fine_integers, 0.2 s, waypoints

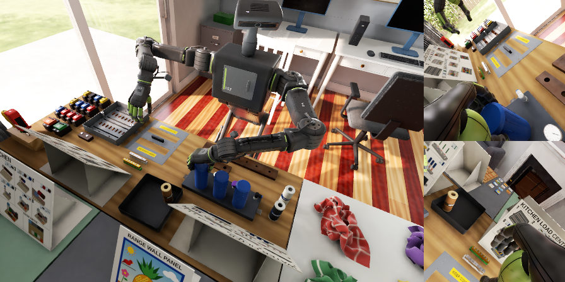R 426 -308 268, 0 -1 -100, 99 13 0, 52, tips 15 14 124, 21 81 126, 4 81 125, -12 81 122, -28 83 109. L 484 18 167, 0 0 -100, 6 100 0, 51, tips 16 -15 124, 22 -80 125, 5 -82 125, -12 -75 121, -27 -76 109. Base. Camera 964 266 891, -63 -28 -72, -45 89 5
42602,-30825,26759,20627,23587,-161,5223,1502,1354,12406,2107,8086,12590,378,8067,12511,-1234,8050,12158,-2781,8264,10931,48396,1810,16727,-988,-31382,-27,5109,1552,-1506,12438,2216,-7999,12523,489,-8229,12544,-1219,-7454,12117,-2740,-7578,10935,0,0,0

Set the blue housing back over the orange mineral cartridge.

42642,-30816,26734,20632,23594,-166,5236,1500,1366,12408,2103,8121,12584,372,8138,12498,-1231,8055,12154,-2741,8204,10927,48690,2032,16773,-8069,-30348,-63,3621,1400,-5236,11304,2012,-5703,12027,569,-6690,12182,-1170,-7059,12037,-2734,-7564,10935,7,-9,-2
